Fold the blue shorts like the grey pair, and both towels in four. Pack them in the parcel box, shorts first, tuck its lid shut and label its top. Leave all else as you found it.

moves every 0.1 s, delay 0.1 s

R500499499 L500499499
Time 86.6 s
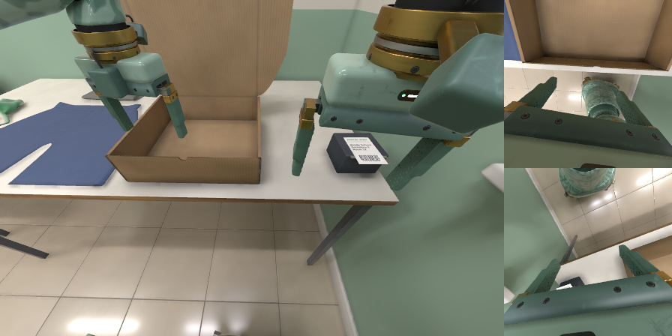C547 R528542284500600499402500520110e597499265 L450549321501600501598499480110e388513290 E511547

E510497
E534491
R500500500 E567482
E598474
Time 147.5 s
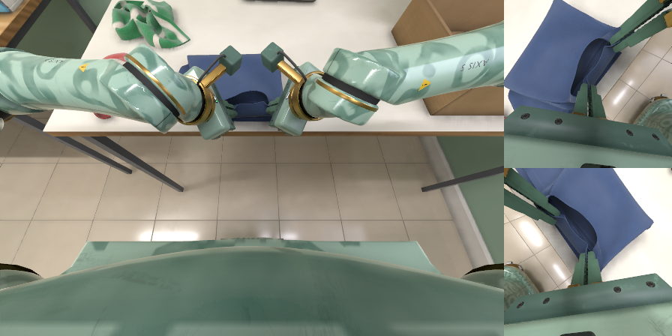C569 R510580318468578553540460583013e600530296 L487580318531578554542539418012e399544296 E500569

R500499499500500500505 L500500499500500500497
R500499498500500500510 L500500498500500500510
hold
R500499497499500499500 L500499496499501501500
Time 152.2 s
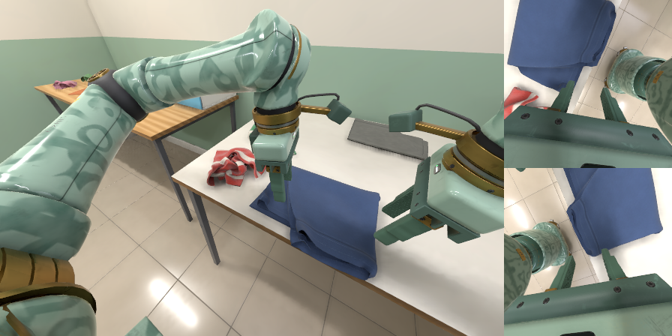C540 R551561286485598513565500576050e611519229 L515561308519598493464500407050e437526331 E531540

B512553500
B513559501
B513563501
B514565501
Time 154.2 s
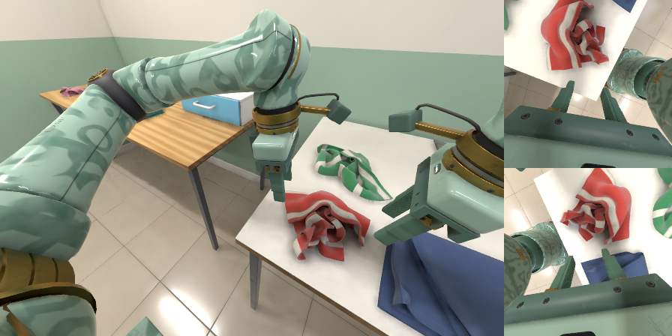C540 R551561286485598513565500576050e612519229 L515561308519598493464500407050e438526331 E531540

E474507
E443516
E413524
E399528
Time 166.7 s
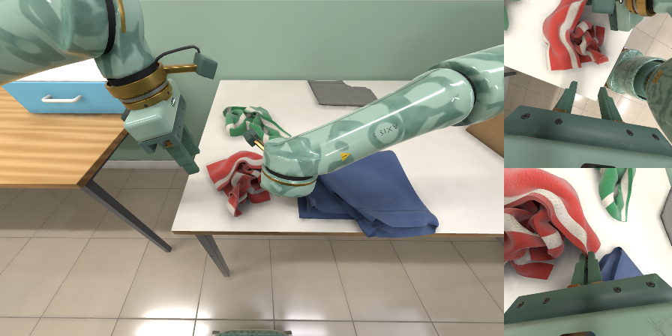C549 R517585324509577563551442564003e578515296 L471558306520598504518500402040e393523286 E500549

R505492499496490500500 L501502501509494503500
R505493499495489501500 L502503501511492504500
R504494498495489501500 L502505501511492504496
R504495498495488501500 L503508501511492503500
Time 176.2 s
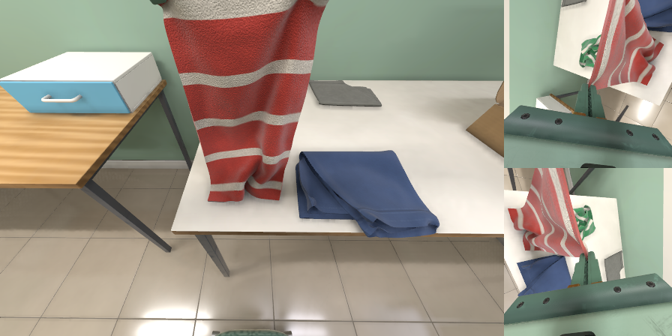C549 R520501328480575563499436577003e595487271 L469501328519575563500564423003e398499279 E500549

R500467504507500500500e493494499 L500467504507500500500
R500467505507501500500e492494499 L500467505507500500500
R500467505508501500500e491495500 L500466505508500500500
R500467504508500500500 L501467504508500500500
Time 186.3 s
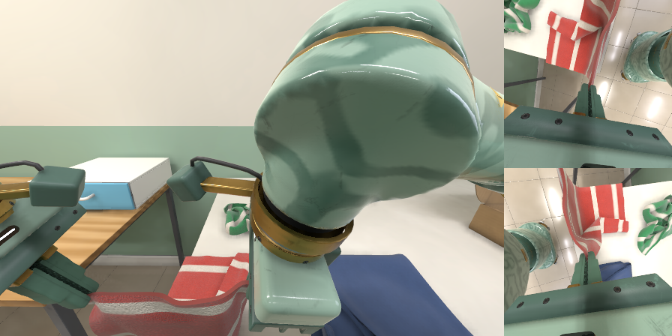C520 R499553285480595525499475597003e579516288 L449553284520595525501525403003e372527256 E500520

hold
hold
hold
E500502
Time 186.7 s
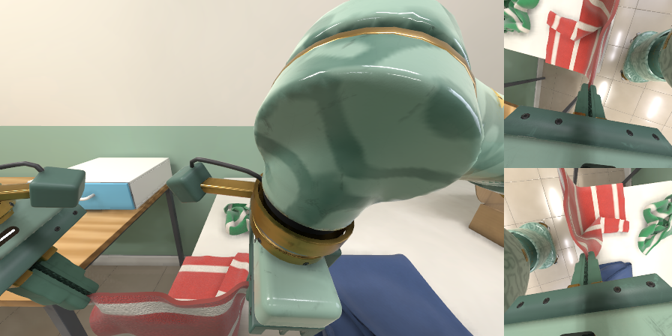C520 R499553285480595524499475597003e579516288 L449553284520595525501525403003e372527256 E500520

E503516
E508544
E514576
E518598
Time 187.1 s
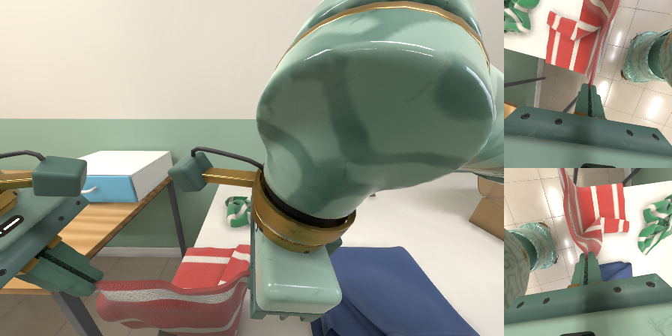C524 R500552285480595525500475597003e580515287 L449552285520595524500525403003e372525257 E501524

E518600
E514581
hold
hold
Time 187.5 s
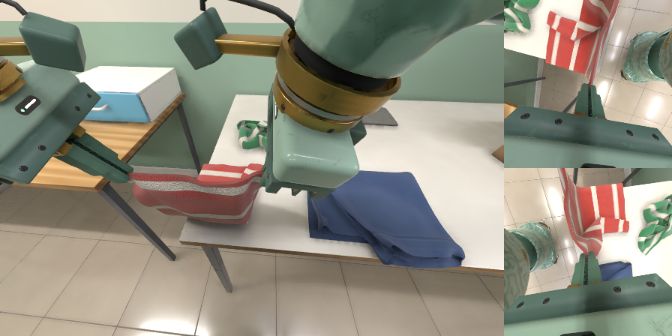C547 R504543288482595526508475597003e584506284 L454543292522595523493525403003e375516270 E505547

hold
hold
hold
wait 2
R502495512499501496500 L502495512500500501500
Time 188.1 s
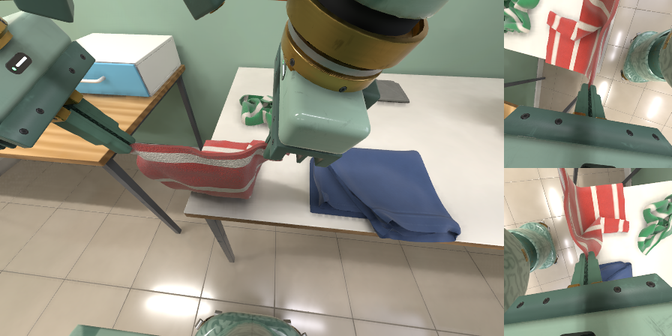C552 R505541289482595526509475596003e585504284 L455541293522595523491525404003e375515272 E506551

R504491524499502493500 L503491524500500502500
R505490529499502492500 L503490529500500502500
R505489529500502492500 L502489529500499502500
R504488528500502492500 L502489528501499502500
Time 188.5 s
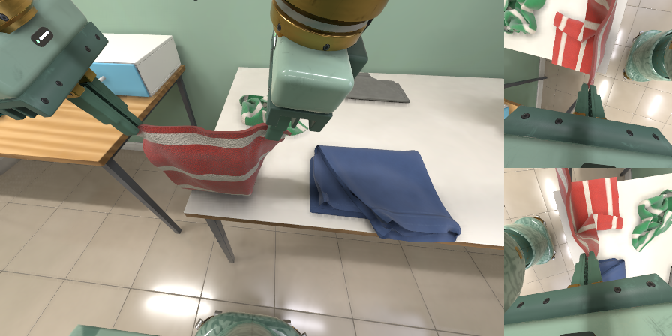C552 R506539295489596525509476597003e582500283 L455539300521595522491524403003e379513276 E506551

R504489528500502492500 L503489528
R504489529500502491500 L503489529501500502500
R505488529500503491500 L503489529
R505488528500503492500 L503489529501499502500
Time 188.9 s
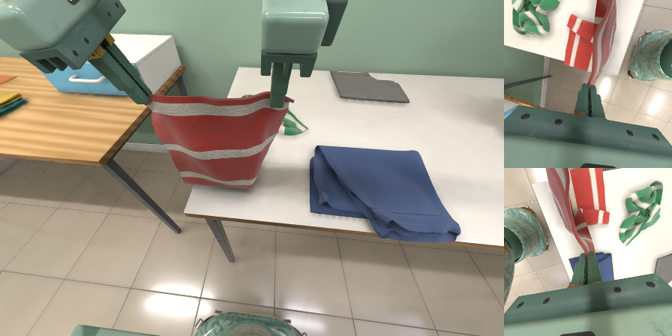C552 R508534308502597524508476597003e575493281 L456534313518596522491524403003e385511282 E506551

R504488528500502492500 L503489529501499502500
R504488528500502492500 L503489528501499502500
R504488528500502492500 L502489528
R504488528500502491500 L503488528501500502500
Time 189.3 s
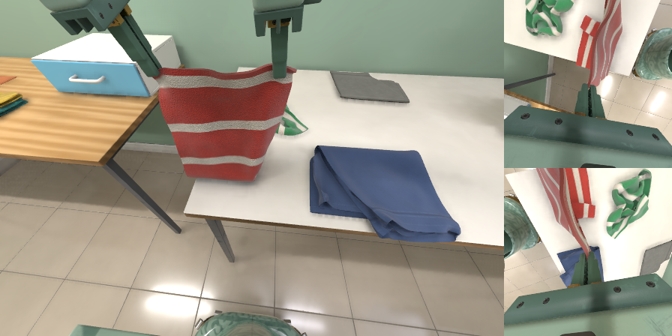C552 R509529321515596522509476597003e565488279 L458530326515596522491524403003e392508287 E506551

R504489526500501492500 L503489527501500502500
R503493516501501495500 L502493516
R501497505 L501498505
hold
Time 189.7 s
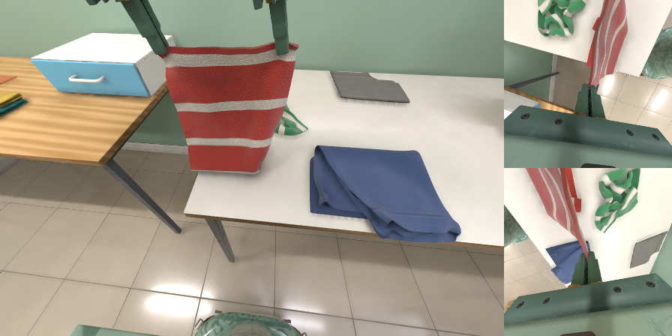C552 R511525333527594521509476597003e553486278 L459525338512597523491524403003e399506291 E506551

hold
L500499499
hold
hold
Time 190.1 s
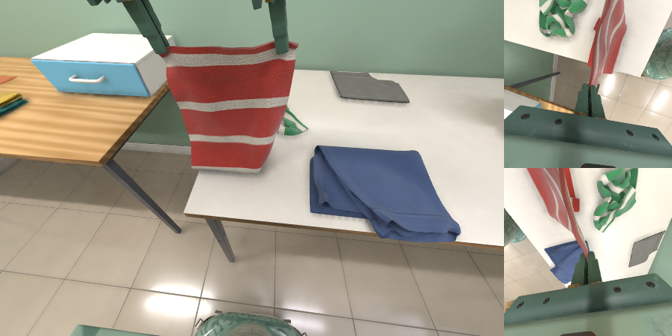C552 R511525333527594522509475596003e553486278 L459525338512596523491525404003e399506291 E506551

R500496498 L500496498
R500491498e498491496 L500490498e501491496
R500484497e496483492 L500484497e501482493
R500478496501500500500e494478489 L500478496501500500500e502476491
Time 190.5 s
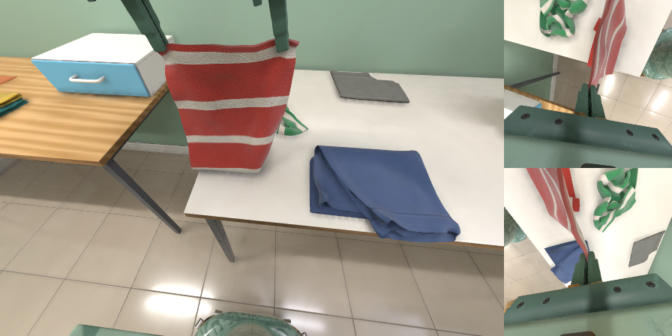C552 R511524334527594522509475596003e553486277 L459525338512596523491524403003e399506291 E506551

R500475497e492478488 L500475498e503475491
R500473499e490478488 L500473500e505474492
R500475499e491480490 L500476499e504476493
R500478499e492482492 L500478498e503479493
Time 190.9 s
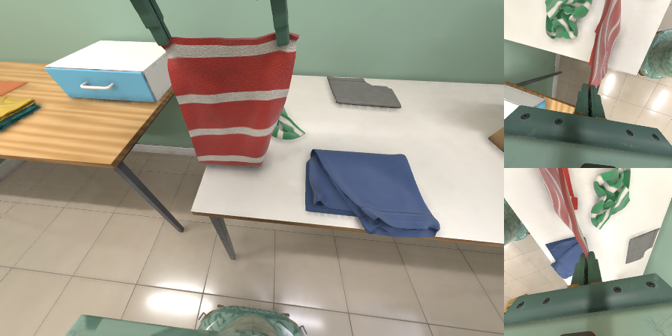C552 R512523338527594522509475596003e550485278 L459523343512596524491525404003e401504292 E506551

R500479499e493483493 L500479499e504479494
R500481500e493483494 L500481500e503480495
R500479500e492482493 L500479500e504479494
R500478499e492482493 L500478499e504478494
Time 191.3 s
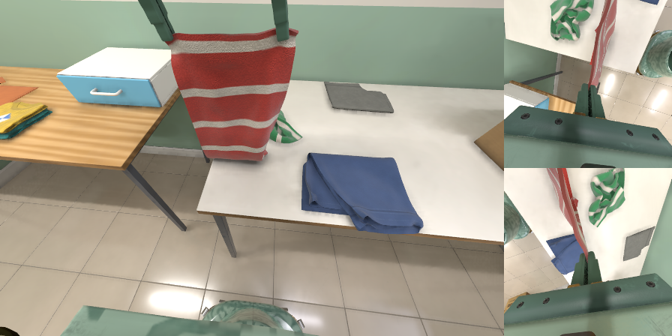C552 R512523342527594522509475596003e546485279 L460523347512596524491525404003e403502294 E506551

R500478499e492483494 L500478499e504478494
R501480500e492484495 L500480500e504479495
R501479500e491484494 L500480500e504480495
R500480499e491486495 L501480500e504481496
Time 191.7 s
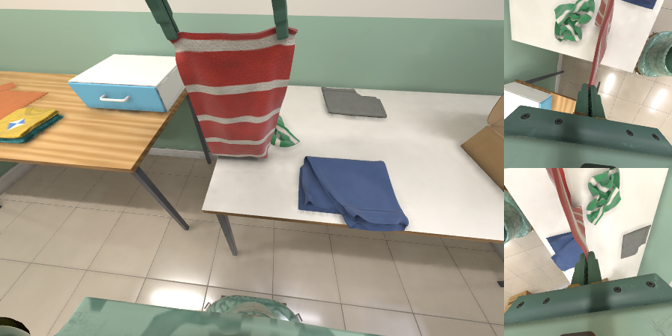C552 R513524348527594522509475596003e543489282 L460524353512596524491525404003e406504297 E506551

R500482499e492487496 L501482499e504482496
R500483500e492488497 L500483500e503483497
R500482500e490488497 L500482501e504482497
R500483500e490489497 L500483500e504483497
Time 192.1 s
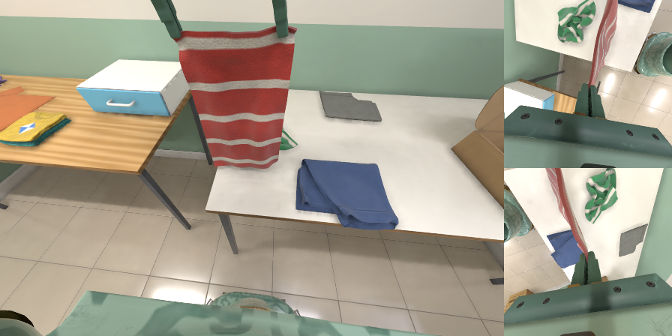C552 R513524352527594522509475596003e540491283 L461524356512596524491525404003e408504299 E506551

R500488500e493491498 L500487500e502486499
R501493501e497492500 Le501491500
R501498501499500500500e499497500
R500500500 L500500500
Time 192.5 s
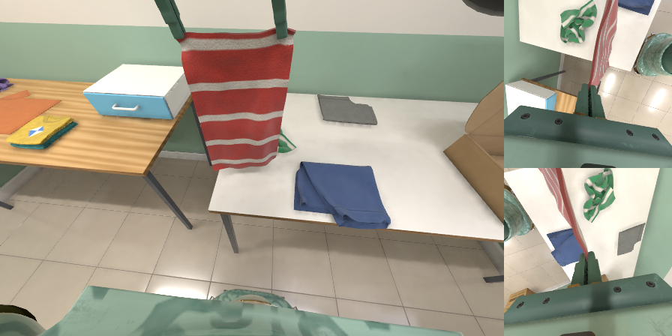C552 R513526355527594522509475596003e538494285 L461526360512596524491525404003e409505301 E506551

hold
hold
hold
hold
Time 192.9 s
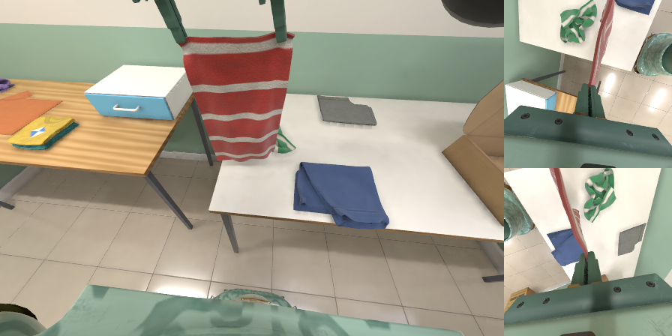C552 R513527356527594521509476597003e537495286 L461527360512596524491525404003e409506301 E506551

L501498499499500500500
hold
L500499499
hold
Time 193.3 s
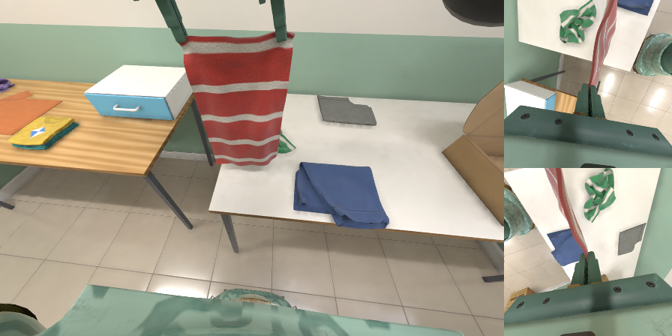C552 R513527356527594521509475596003e537495286 L461527360512596523491524403003e410506301 E506551

hold
hold
hold
hold
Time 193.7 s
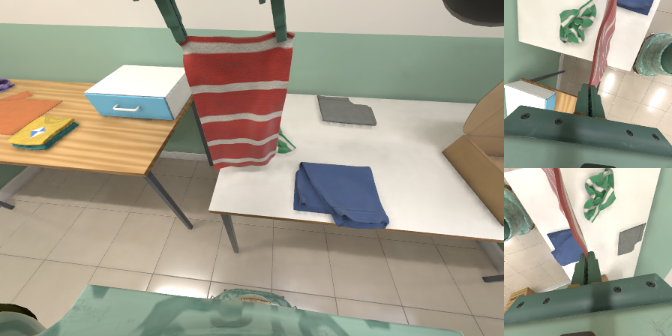C552 R513527356527594521509475596003e537495286 L461527360512596523491524403003e409506301 E506551

hold
hold
hold
hold
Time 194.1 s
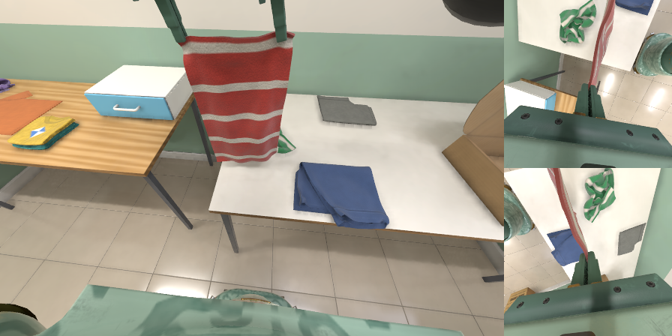C552 R513527356527594521509475596003e537495286 L461527360512596523491524403003e409506301 E506551

hold
hold
hold
hold
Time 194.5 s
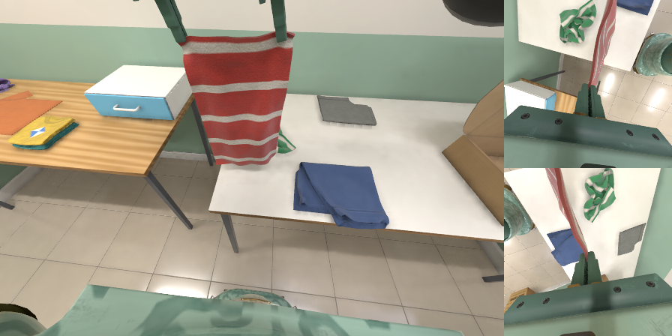C552 R513527356527594521509475596003e537495286 L461527360512596523491524403003e409506301 E506551

hold
hold
hold
hold
